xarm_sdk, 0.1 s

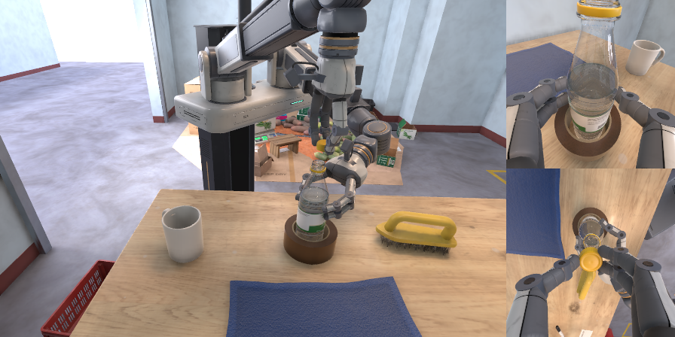R 626 -382 258, 0 1 -100, -83 55 1, 22, tips 0 -21 145, 12 17 146, -12 18 146. L 621 -380 116, 0 -94 -34, -100 0 0, 52, tips 0 36 145, 12 -32 146, -12 -33 146. Camera 888 -802 462, -65 59 -48, 67 74 0
right.set_servo_cartesian([626.2, -381.7, 258.2, 179.6, 0.5, -123.5])
right.set_gripper_position(148)
right.move_thumb(0.0, -21.4, 145.0)
right.move_index(11.5, 17.1, 146.4)
right.move_middle(-11.5, 18.3, 146.1)
left.set_servo_cartesian([621.5, -380.0, 115.8, 179.7, -70.0, -90.0])
left.set_gripper_position(349)
left.move_thumb(0.0, 36.1, 145.1)
left.move_index(11.5, -32.5, 146.3)
left.move_middle(-11.5, -33.1, 146.2)

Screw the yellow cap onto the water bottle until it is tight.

right.set_servo_cartesian([626.0, -381.5, 258.2, 179.6, 0.5, -123.6])
right.set_gripper_position(48)
right.move_thumb(0.0, -2.4, 137.5)
right.move_index(11.5, 3.5, 141.4)
right.move_middle(-11.5, 5.5, 141.3)
left.set_servo_cartesian([621.3, -380.0, 115.9, 179.9, -70.1, -90.1])
left.set_gripper_position(252)
left.move_thumb(0.0, 17.8, 141.1)
left.move_index(11.5, -18.1, 143.2)
left.move_middle(-11.5, -18.8, 143.3)
